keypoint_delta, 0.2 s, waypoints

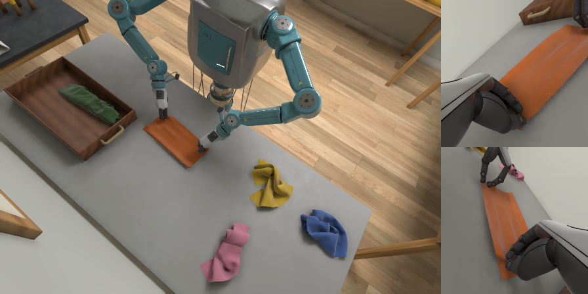R -157 970 687, 1 100 -9, 11 -9 -99, 0, tips 14 43 122, 21 55 125, 4 55 123. L 44 974 525, -9 99 11, 79 0 62, 6, tips 15 -36 125, 21 -57 125, 4 -57 126. Base. Camera 1792, 10 87 48, 99 -12 0

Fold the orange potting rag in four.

R500500500499501507500500493t501490501i500507500m500510501 L499502499506498505499499499t500500500i500500500m500498500 B500500500
